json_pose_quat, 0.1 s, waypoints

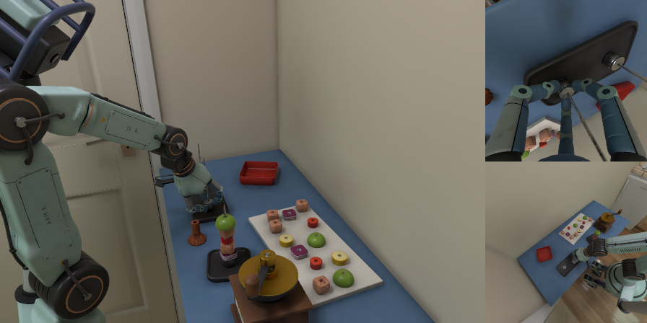R 347 125 35, 42 18 -89, 81 36 45, 22, tips 0 -19 146, 17 9 146, -16 10 146. Base. Camera -15 -738 605, 43 79 -44, 86 -51 -5
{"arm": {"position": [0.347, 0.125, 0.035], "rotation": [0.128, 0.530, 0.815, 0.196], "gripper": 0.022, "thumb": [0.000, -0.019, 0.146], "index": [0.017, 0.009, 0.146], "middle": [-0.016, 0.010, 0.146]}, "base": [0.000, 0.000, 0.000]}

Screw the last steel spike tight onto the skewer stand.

{"arm": {"position": [0.347, 0.124, 0.034], "rotation": [0.149, 0.636, 0.737, 0.175], "gripper": 0.008, "thumb": [0.000, -0.011, 0.143], "index": [0.003, 0.002, 0.139], "middle": [-0.005, 0.004, 0.141]}}
